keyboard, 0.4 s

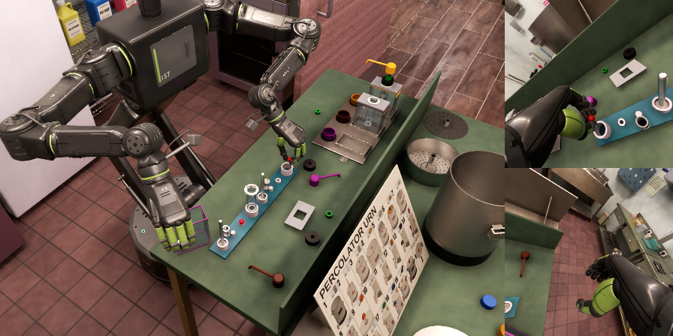R -162 802 566, 0 100 0, 47 -1 -88, 50, tips 15 14 124, 21 79 125, 4 80 125, -12 80 122, -27 82 109. L 109 980 968, 1 100 0, -88 1 47, 8, tips 15 -35 124, 24 -58 126, 6 -57 125, -10 -41 57, -21 -40 52. Base. Camera 1066, -1 73 69, 100 1 0

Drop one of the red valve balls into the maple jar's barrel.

L> d73 r29 w56 q3 x8 ring 0 -2 -1 little 0 -1 -1
